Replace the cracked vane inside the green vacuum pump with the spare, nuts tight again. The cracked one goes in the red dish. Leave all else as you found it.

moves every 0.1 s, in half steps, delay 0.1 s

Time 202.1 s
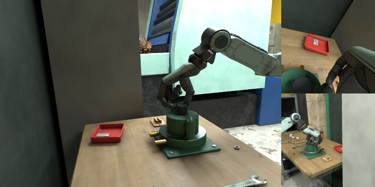C512 R525547408494599491416500554001t522541628i525567631m508555576r486552568e633515425

R503502498502570499500t501505498i501492496
R502502499500522500500t500502499i500497498
R499502498500462500500t500499500i500501500
R500502500501432497500
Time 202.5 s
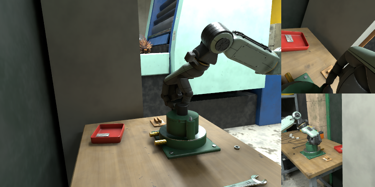C512 R525547408491599493435500576001t522541628i524567631m508555576r486552568e631514423

R498500501502426499500i500501500
R497500499500428500500t500498500i500501500
R496502498498430501500t500497500i500502500
R496500498498432501500t500495500i500506499m500499503r500499502
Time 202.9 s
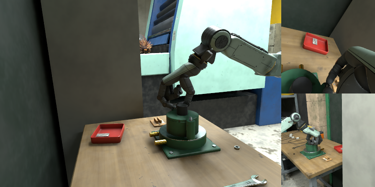C512 R525547408497600491405500532004t522539628i525570632m508555576r486552568e636517430

R500498500498434501500t500497501i499507499m500498508r500497507
R498498501498432501500t500499501i499505500m500498509r500497508
R497500499498432501500t500502501i499501500m500499509r500498508
R496500498498432501500t500502500r500499505
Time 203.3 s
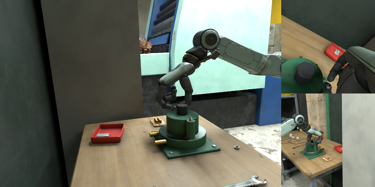C512 R524547408502600490402500481009t522536629i524576631m508552584r486549575e633516435

R496498498498430501500m499500504r500500503
R499498498500430500500r500500502
R499498498499428498500i500499500
R499498498499424498500t500503500i501495500
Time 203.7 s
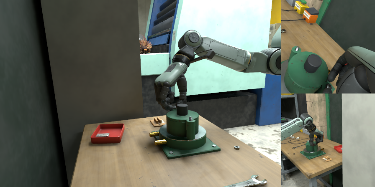C512 R524547407506600493421500439007t522538629i523576631m508552589r486549579e625512437

R497498499498422501500t500503500
R499498498497436499500t500503500i501494500
R499498498499466498500t500498500i500495500
R500498500500490500500i500495500
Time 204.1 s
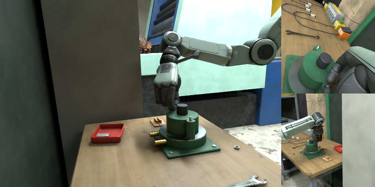C512 R524547407510599496467500406002t522540629i525570631m508552589r486548580e609501440

Ri500497500
Rt500503499i500498498
R500500500t500506498i501495497m500500497r500500497
R498500501500524500500t501508497i502493496m501500496r500500496
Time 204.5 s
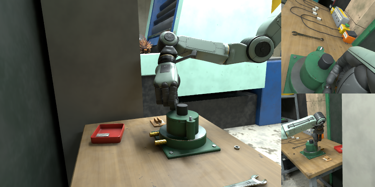C512 R524547407510599497468500405002t522539628i524568631m508552589r486548579e609501439

R499500503500556500500
R502500503500574500500t500507497i501493496m500500496r500500497
R504500502500576500500m500500496r500500497
R504502502500574500500i501492496m500500496r500500497
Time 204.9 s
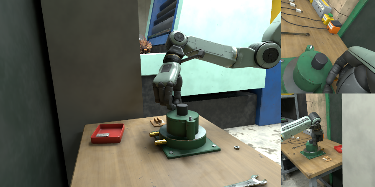C512 R524547407508599493432500427000t522541628i525568631m508552584r486549575e622510438

R504502502500572500500t501507498m500500496r500501497
R504502502501570502500m500500496r500501497
R503502501501568502500
R504502499500566500500m500501497r500501497
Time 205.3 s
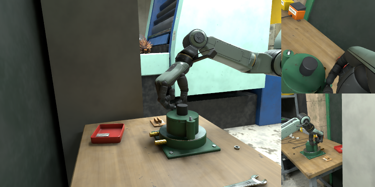C512 R524547408504599490406500466000t522541628i525568631m508552579r486549571e631515436

R504502499500566500500
R503502498501566502500
R503502498501566502500m500501499r500502498
R503502498500568500500
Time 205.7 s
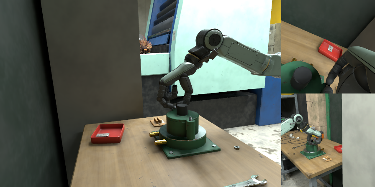C512 R524547408497599490403500523000t522541628i525568632m508553576r486550568e636517430

R503502498500570500500
R503502498502572499500
R502502496502574499500
R501502497502556499500t501504498i501495497
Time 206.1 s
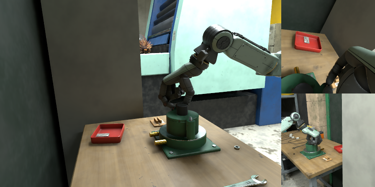C512 R525547408493599492428500569001t522541628i525568632m508554576r486552567e631513422

R499502498502498499500t500501499i500499499
R497504499500448500500t500499500i500501500
R497502499500430500500
R497502499500428500500t500499500i500502500
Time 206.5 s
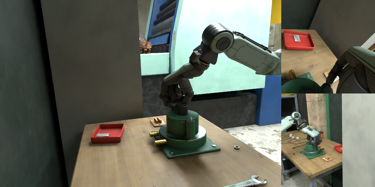C512 R525547408494599492422500562001t522541628i525568631m508554576r486552567e634515425

R497502499500428500500t500498500
R497502499498430501500t500496500i499504500
R497500499498434501500t500494501i499507500m500499505r500498505
R500500500498434501500t500496501i499505500m500499507r500498506
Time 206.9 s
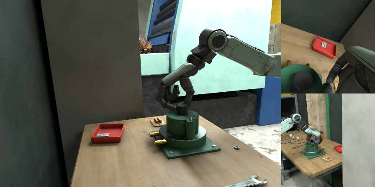C512 R524547408498600490402500520005t522539628i524570631m508554576r486552567e636517430

R499500498498434501500t500499500m500500507r500499506
R499500498500434500500t500502500m500500507r500499507
R497498499499432498500t500503500m500500506r500499506
R497498499497430499500i500500499m500499505r500498505
